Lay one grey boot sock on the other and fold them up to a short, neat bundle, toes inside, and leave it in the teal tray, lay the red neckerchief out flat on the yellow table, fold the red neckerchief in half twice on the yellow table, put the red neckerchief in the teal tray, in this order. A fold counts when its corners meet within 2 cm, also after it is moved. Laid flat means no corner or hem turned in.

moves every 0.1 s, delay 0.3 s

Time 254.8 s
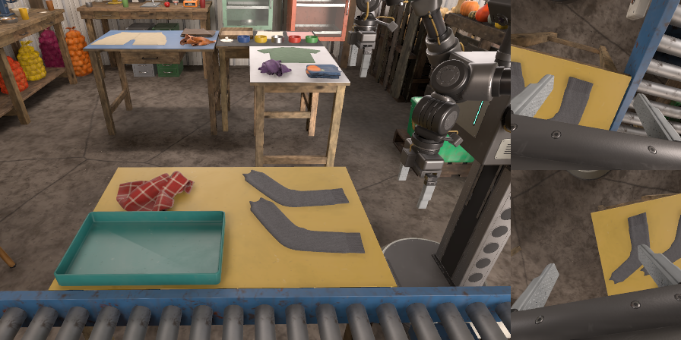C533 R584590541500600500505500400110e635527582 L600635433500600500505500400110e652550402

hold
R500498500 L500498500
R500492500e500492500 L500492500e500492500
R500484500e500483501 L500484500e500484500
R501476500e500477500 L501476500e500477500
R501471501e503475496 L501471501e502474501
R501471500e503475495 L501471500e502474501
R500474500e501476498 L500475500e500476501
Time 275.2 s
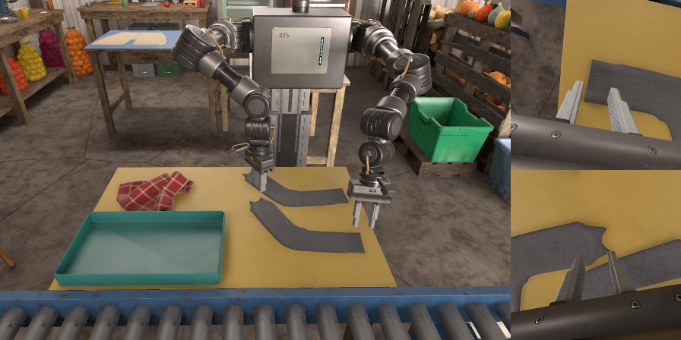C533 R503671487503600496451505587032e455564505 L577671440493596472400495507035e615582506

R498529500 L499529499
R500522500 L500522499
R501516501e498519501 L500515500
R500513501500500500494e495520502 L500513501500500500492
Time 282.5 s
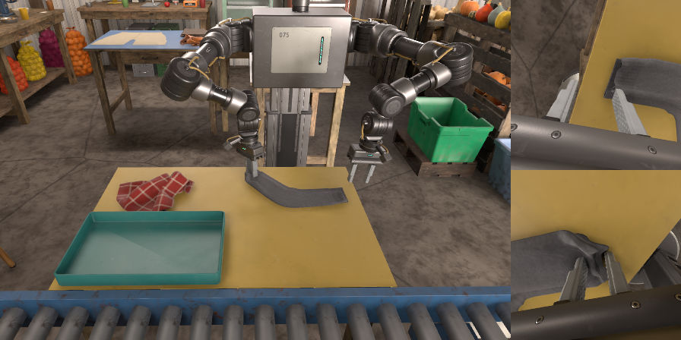C533 R497686528508599493439510578024e443587509 L588672498489599499401489489048e647576515

R503502495
R503503496500500500491
R503503496
R502503496
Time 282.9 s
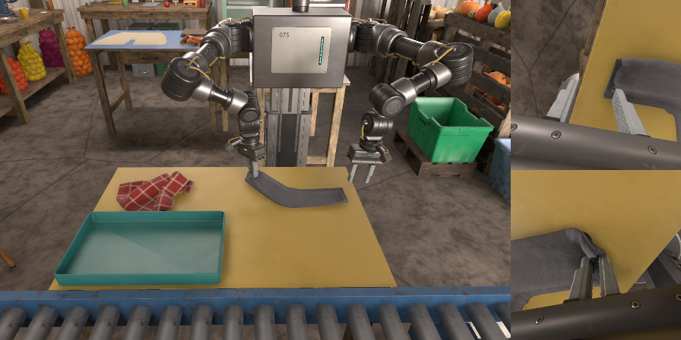C533 R499686527508599492439511578009e444587509 L587672498489599499401489489048e647576515

hold
R501503498
hold
hold
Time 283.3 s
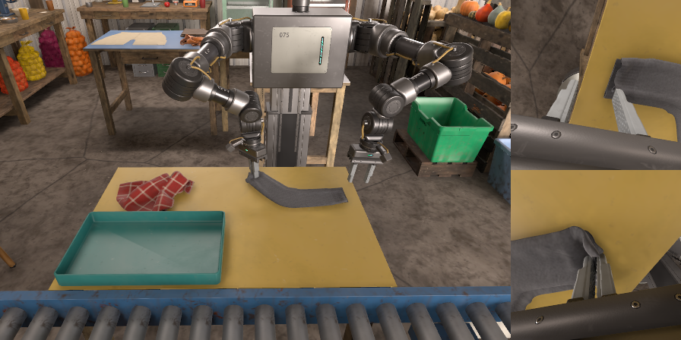C533 R500686525509599492439512578005e444587509 L587672498489599498401489489048e647576515

hold
R502495498500499501500
R505485496501496501500
R511469492501492501500
R517455489501489501500e516456492
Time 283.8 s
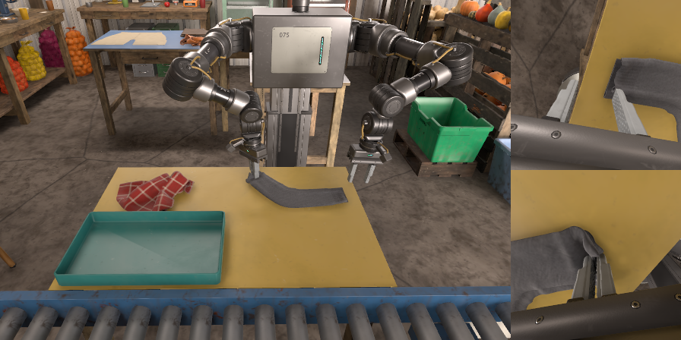C533 R500686525509599492439512578005e445587508 L587672498489599499401489489048e647576515

R523449485500485502500e523448493
R526452483500482502500
R529461481501480502500
R529471480501479503500
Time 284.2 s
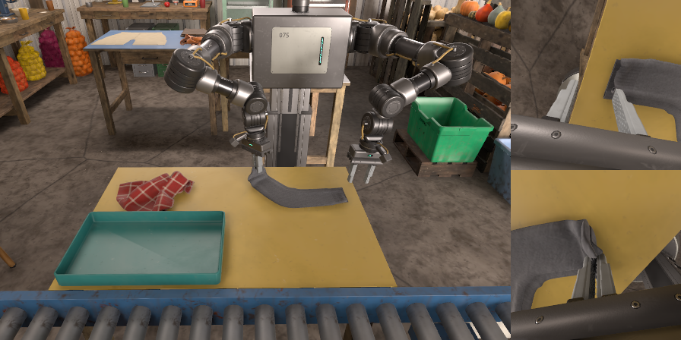C533 R504673521508599494430510571005e451572506 L587672498489599499401489489048e647576515

R530482479501479503500
R530491480500479502500
R531496480500479502500 L500500500
R530500480500479502500
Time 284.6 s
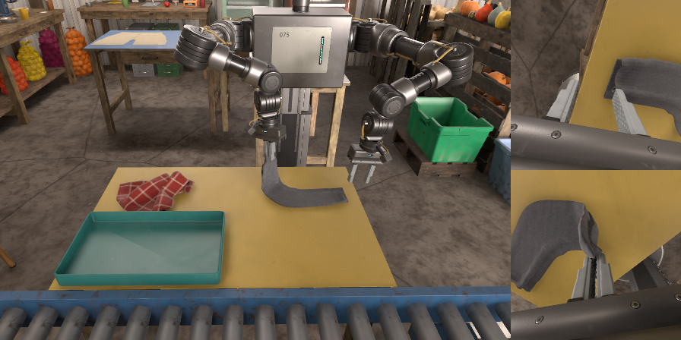C533 R516659514506600497414507550005e461560505 L587672498489599499401489489048e647576515

R530508479500479502500
R529518479500479502500e535509498
R528525481500479502500
R528529481500480502500
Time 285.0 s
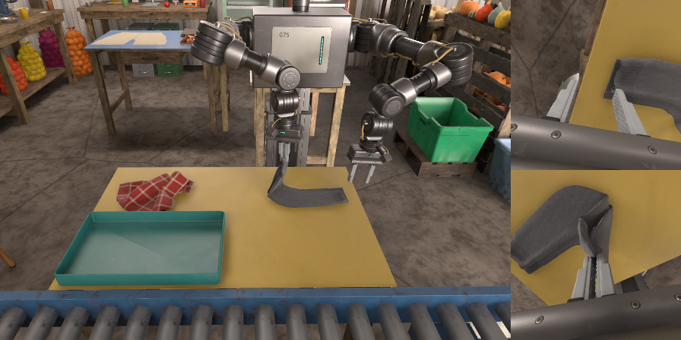C533 R528658506504600499403504524005e473560504 L587672498489599499401489489048e647576515

R527533483500482502500
R524535483500486501500
R521532486500491500500
R518527487
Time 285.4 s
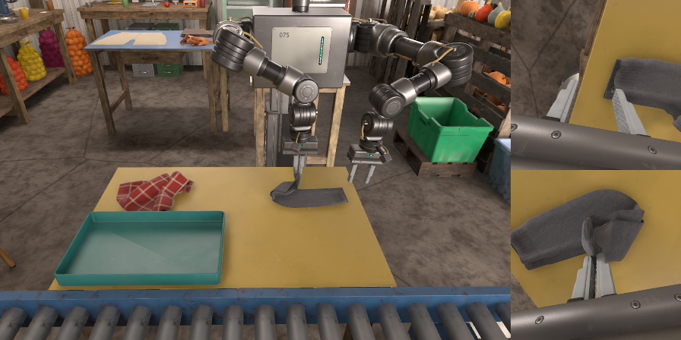C533 R539668498501600500400501497005e488567504 L587672498489599499401489489048e647576515

R513520491499499500500
R509514494499500500513
R506508497
R505503499499500500531
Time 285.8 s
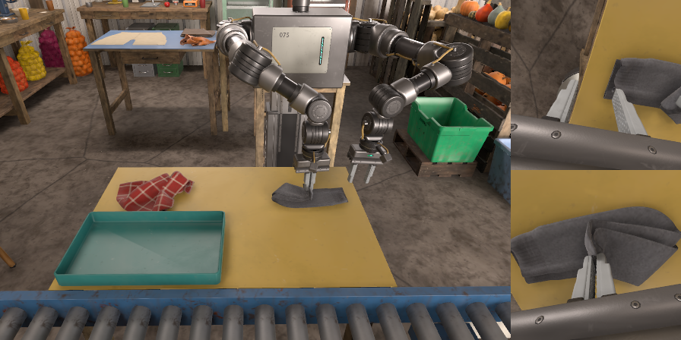C533 R547680493500600501401500486005e498577505 L587672498489599499401489489048e647576515

R507499501
R508497502
R507491501
R501484500
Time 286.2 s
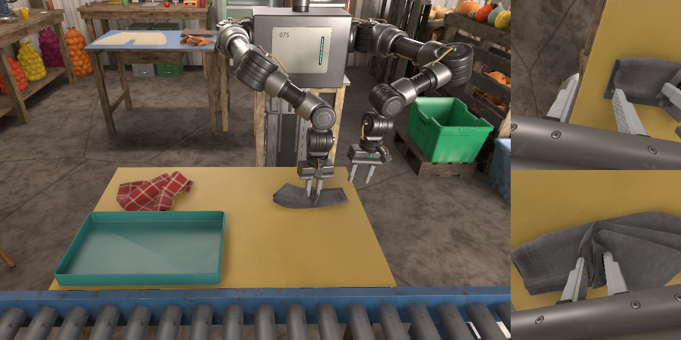C533 R549683492500600500401500486036e501578506 L587672498489599499401489489048e647576515

R489474498 L499500500
R476469497500500500508 L497500500
R461474495e462474493 L494501500
R450485494501500500514e455479494 L491502500500499500500
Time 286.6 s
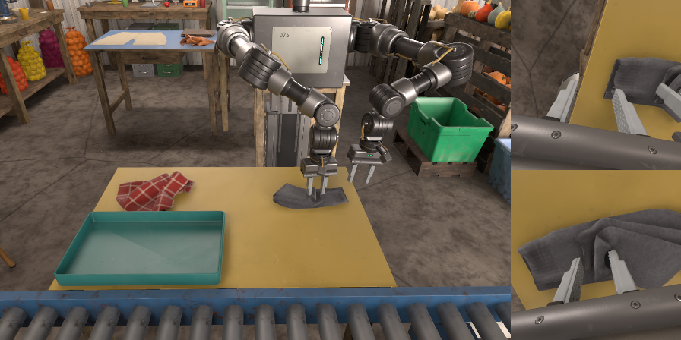C533 R551678492500600500401500486036e500574506 L588672498489599499401489489048e647576515

R444493493 L489502499
R443496492501500500506 L489502499
R444497492 L490502499
R444498493500500500506 L490502500
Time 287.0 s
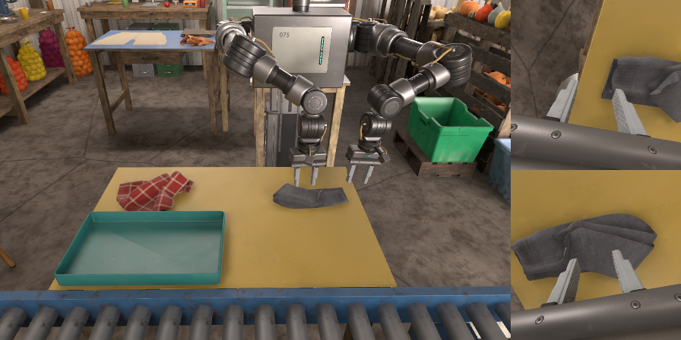C533 R535670490500600500401500486050e483566503 L585672498489599499401489488048e645577514

R444498493 L489502500500499500500
R444498493500500500506 L489502500
R445499492e457492509 L489503500
R448500493e459498510 L491502499
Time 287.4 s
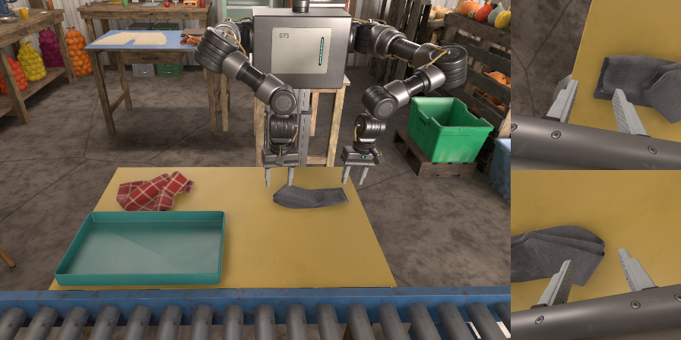C533 R514669487500600500401500486062e463564504 L581673497489599499401489488048e641578512

R460500495 L493502499
R473500497 L495501500
R488500498
R496500499500500501503
